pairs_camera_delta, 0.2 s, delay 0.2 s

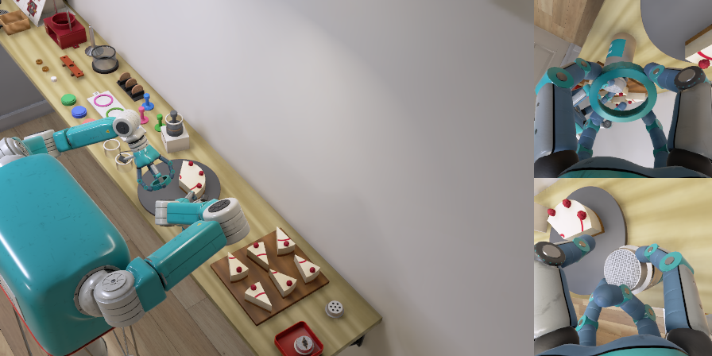R -241 106 1949, 17 4 98, -28 96 1, 13, tips 0 -44 123, 26 0 126, 0 -18 79, -27 0 126. L -336 12 1963, 41 83 38, -39 -22 90, 60, tips 0 36 123, 36 0 123, 0 -37 123, -37 0 123. Camera 1626, 6 -69 -72

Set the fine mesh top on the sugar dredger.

R: position x=+0 y=+3 z=+4 grip=+1 thumb thumb_x=+0 thumb_y=+0 thumb_z=+0 index index_x=-14 index_y=+0 index_z=-4 middle middle_x=+0 middle_y=+0 middle_z=+1 ring ring_x=+12 ring_y=+0 ring_z=-3 | L: position x=+0 y=+0 z=+0 grip=-15 thumb thumb_x=+0 thumb_y=-18 thumb_z=-5 index index_x=-32 index_y=-7 index_z=-13 middle middle_x=+0 middle_y=+32 middle_z=-13 ring ring_x=+32 ring_y=-7 ring_z=-13
